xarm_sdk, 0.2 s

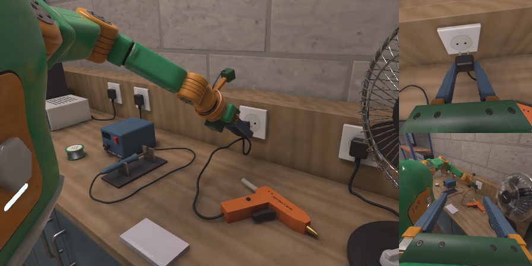R 278 -65 404, -2 98 -20, 100 2 -3, 80. L 385 550 105, 56 51 -65, 68 -73 1, 35. Camera 233 -115 381, 6 92 -38, 100 -8 -5
right.set_servo_cartesian([278.3, -65.0, 404.2, -172.6, -78.1, 83.8])
right.set_gripper_position(850)
left.set_servo_cartesian([385.1, 549.6, 104.7, 178.9, -49.5, 44.1])
left.set_gripper_position(372)

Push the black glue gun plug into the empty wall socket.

right.set_servo_cartesian([278.1, -65.1, 404.3, -172.9, -78.2, 84.1])
left.set_servo_cartesian([384.0, 550.5, 104.4, 179.0, -49.5, 44.0])
left.set_gripper_position(0)
